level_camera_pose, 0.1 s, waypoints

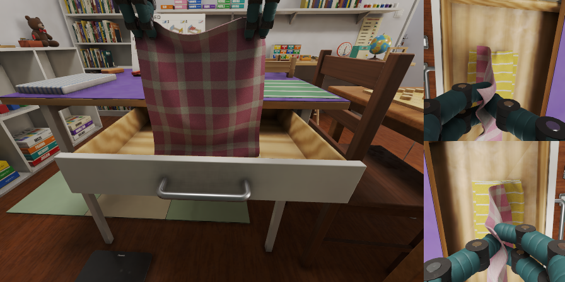R 73 -25 345, 1 100 9, -5 9 -99, 0, tips 0 -2 145, 12 8 144, -12 5 147. L -111 -24 352, 0 100 9, 3 -9 99, 0, tips 0 -2 143, 12 -9 145, -12 -10 145. Base. Head 3 29. Camera 916, 0 48 88, 100 0 0
R518494336501600509495509401000t500500500i500500500m500500500 L472494338500600509503491599000t500500500i500500500m500500500 B500500500 E500500

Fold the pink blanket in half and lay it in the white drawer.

R518498340501599510495510401000t500525483i500484492m500476487 L472498342500600510503490599000t500479486i500517492m500517492 E500499
